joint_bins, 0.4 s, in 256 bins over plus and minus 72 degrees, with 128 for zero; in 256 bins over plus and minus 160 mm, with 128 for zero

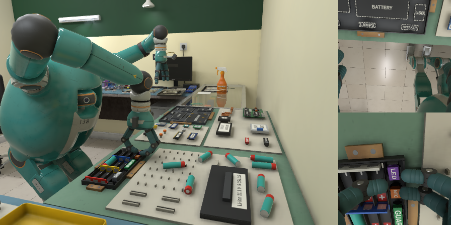R joints 129 70 -109 114 101 -68 67, 463 -201 14, -4 -4 -100, 100 -3 -4, 14, tips 0 -17 130, 12 16 131, -12 13 130. L joints 105 104 -49 126 -62 102 -35, 367 313 203, 0 0 -100, 0 -100 0, 126, tips 0 75 145, 12 -74 147, -12 -74 147. Torso joints 373. Base. Camera 767 -859 327, -29 93 -24, 96 29 -2

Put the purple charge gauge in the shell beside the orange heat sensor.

134 129 127 128 132 126 126 31 128 128 128 128 128 128 128 129 128 128 128 128 128 128 128 128 255 128 128 128 128 128 128 128 128 128 128 128 128 128
